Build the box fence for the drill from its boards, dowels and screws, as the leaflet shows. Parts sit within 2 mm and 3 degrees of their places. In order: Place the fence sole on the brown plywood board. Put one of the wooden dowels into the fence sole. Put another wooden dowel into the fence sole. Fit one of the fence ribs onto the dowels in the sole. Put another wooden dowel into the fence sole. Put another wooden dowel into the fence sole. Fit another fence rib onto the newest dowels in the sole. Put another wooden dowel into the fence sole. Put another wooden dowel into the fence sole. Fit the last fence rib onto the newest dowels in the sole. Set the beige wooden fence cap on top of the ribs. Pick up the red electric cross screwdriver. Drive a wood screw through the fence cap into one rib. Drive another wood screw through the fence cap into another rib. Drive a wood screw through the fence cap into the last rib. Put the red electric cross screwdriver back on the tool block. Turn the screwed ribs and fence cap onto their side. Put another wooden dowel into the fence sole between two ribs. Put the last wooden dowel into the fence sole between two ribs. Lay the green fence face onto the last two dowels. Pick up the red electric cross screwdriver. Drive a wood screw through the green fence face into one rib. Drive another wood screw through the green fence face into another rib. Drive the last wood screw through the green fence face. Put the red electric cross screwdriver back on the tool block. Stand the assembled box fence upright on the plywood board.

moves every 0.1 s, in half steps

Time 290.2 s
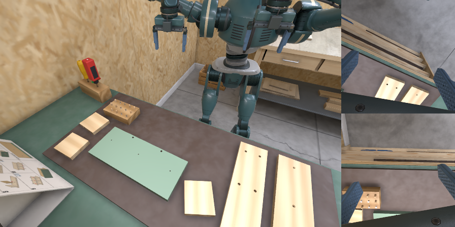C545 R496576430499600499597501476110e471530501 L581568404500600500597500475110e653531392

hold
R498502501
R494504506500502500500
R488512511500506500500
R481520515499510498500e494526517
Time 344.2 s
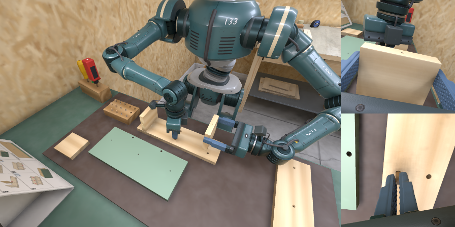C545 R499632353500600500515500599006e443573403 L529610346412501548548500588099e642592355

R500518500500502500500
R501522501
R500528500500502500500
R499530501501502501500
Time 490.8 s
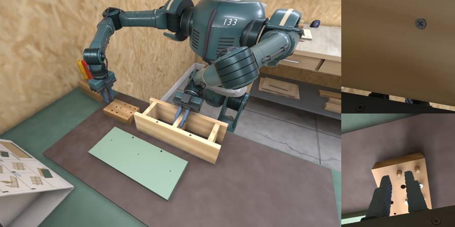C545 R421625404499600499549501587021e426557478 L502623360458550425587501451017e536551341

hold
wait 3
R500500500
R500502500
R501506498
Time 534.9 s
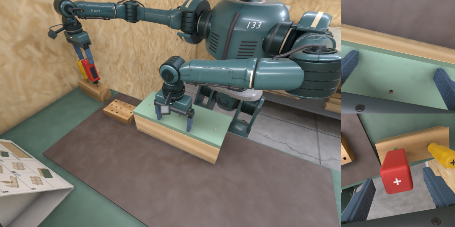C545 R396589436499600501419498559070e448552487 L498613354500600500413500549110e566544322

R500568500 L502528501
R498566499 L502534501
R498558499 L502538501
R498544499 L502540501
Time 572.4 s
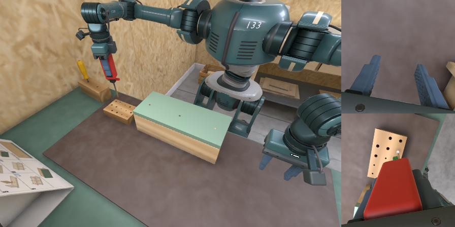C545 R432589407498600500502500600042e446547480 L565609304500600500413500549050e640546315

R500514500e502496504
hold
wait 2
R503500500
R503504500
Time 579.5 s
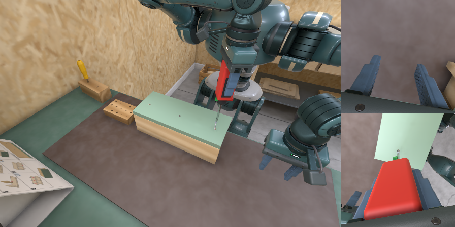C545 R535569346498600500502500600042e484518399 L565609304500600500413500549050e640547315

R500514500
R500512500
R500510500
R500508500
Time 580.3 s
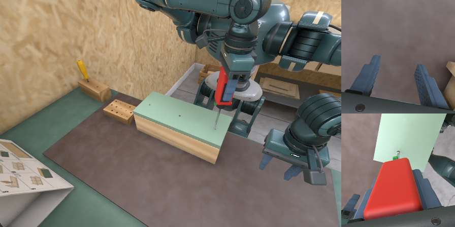C545 R535573346498600500502500600042e483520399 L565609304500600500413500549050e640547315

R500518500
R500520500
R498522499
R498524499
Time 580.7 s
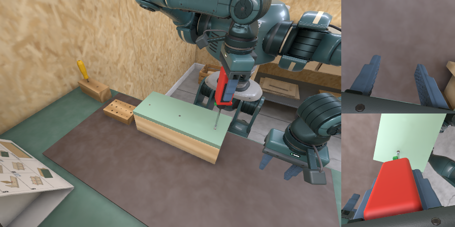C545 R535573346498600499502501600042e483520398 L565609304500600500413500549050e640547315

hold
hold
R498524499
hold
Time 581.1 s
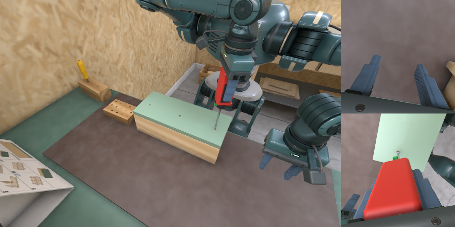C545 R535574346498600500502500600042e483520398 L565609304500600500413500549050e640547315

hold
R498524499
hold
hold
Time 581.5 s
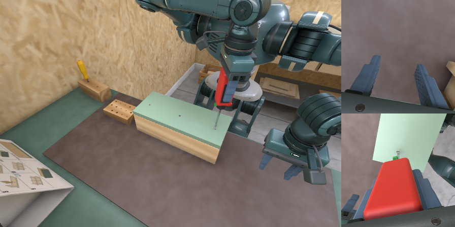C545 R535574346498600500502500600042e483520398 L565609304500600500413500549050e640547315

hold
R498522499
R498522499
hold
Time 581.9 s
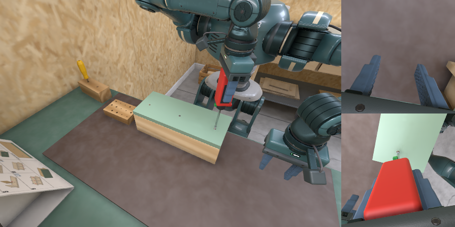C545 R535574346498600500501500600042e483521398 L565609304500600500413500549050e640547315

R498522499
hold
R498522499
hold
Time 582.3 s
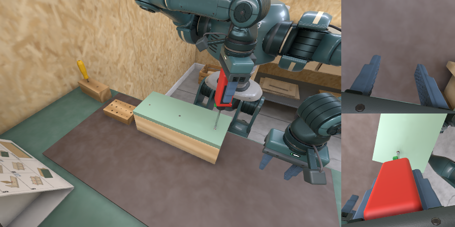C545 R535575346498600500501500600042e483521398 L565609304500600500413500549050e640547315

hold
hold
R498520499
hold
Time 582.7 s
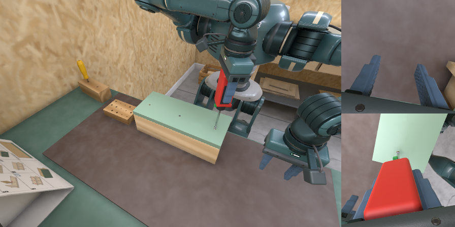C545 R535575346498600500501500600042e483521398 L565609304500600500413500549050e640547315

hold
hold
hold
hold
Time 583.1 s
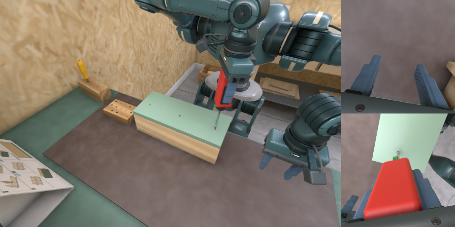C545 R535575346498600500501500600042e483521398 L565609304500600500413500549050e640547315

R498518499
hold
hold
R498518499
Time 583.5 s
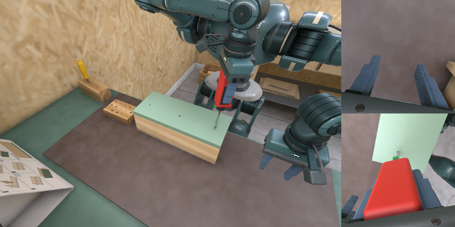C545 R535576346498600500501500600042e483521398 L565609304500600500413500549050e640547315

hold
R497518500
R497520500
hold
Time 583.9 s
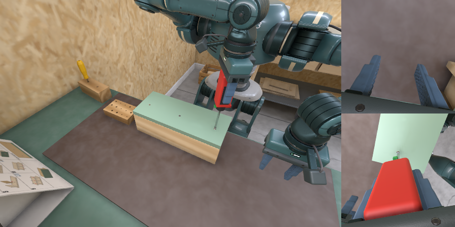C545 R535576346499600500501500600042e482521398 L565609304500600500413500549050e640547315

R498520499
hold
R498520499
hold
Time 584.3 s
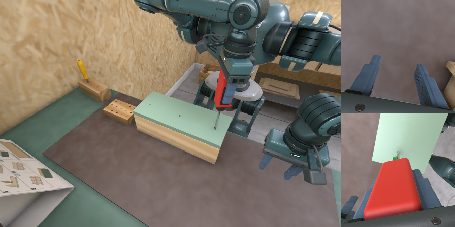C545 R535576346498600500501500600042e483521398 L565609304500600500413500549050e640547315

R498520499
hold
R498522499
hold
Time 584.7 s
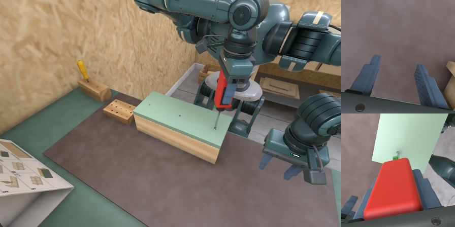C545 R535576346498600500501500600042e483521398 L565609304500600500413500549050e640547315

hold
hold
R498522499
hold
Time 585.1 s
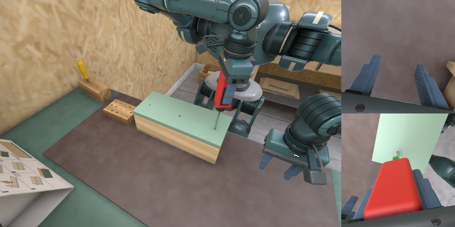C545 R535576346498600500501500600042e483521398 L565609304500600500413500549050e640547315

R498522499
hold
R498522499
hold
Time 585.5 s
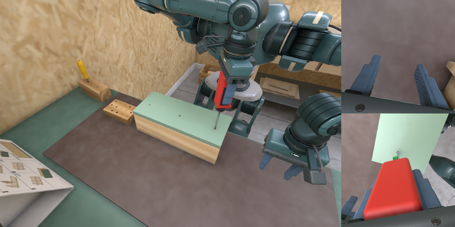C545 R535576346498600500501500600042e483521398 L565609304500600500413500549050e640547315

R498524499
hold
hold
hold
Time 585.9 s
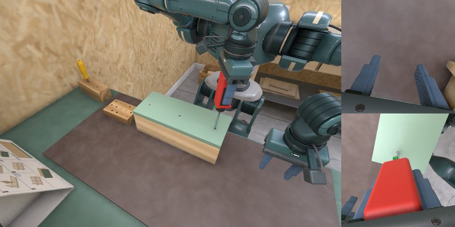C545 R535577346498600500501500600042e483521398 L565609304500600500413500549050e640547315

R497524500
hold
R497524498
R497524498
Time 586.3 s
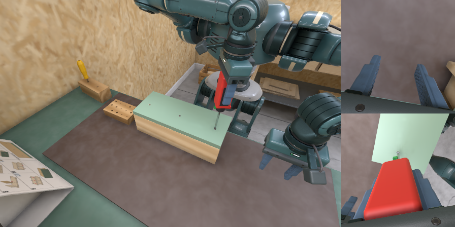C545 R535577346498600499501501600042e482522398 L565609304500600500413500549050e640547315

hold
R498524499
hold
R498526499
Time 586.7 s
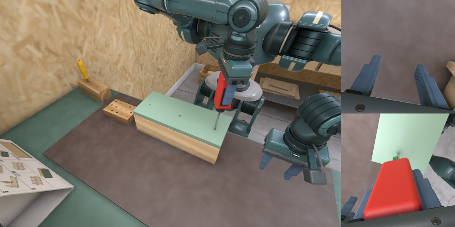C545 R535577346498600500501500600042e483522398 L565609304500600500413500549050e640547315

hold
hold
hold
R497526498
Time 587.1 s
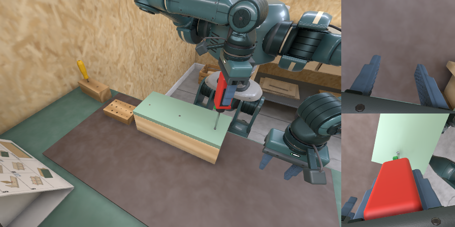C545 R535577346498600500501500600042e483522398 L565609304500600500413500549050e640547315

hold
R497526500
R497526500
hold
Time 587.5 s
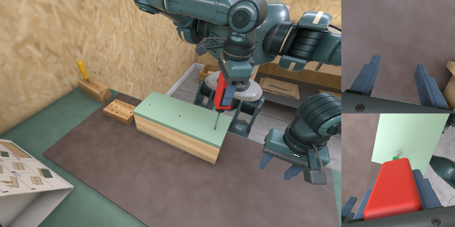C545 R535577346498600499500501600042e482522398 L565609304500600500413500549050e640547315

R497526498
hold
R498526499
hold
